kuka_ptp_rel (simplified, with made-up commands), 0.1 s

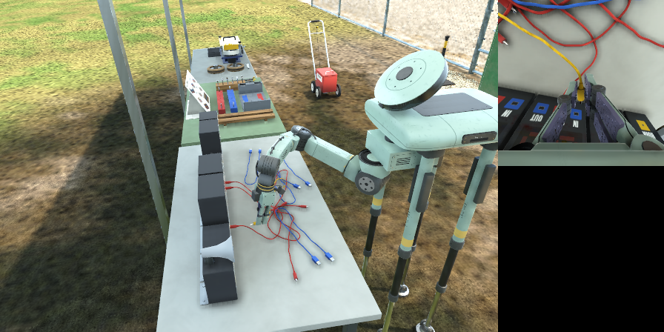R joints 49 105 -75 109 101 -92 48, 713 75 918, 18 4 -98, -25 97 -1, 12. Torso joints 572. Base. Camera 820 1087 1808, -7 -85 -53, -99 12 -7

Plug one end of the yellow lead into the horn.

PTP_REL {A1 -4.30, A2 0.61, A3 -1.21, A4 -1.82, A5 -0.61, A6 0.15, A7 3.76}
GRIP(0.0)
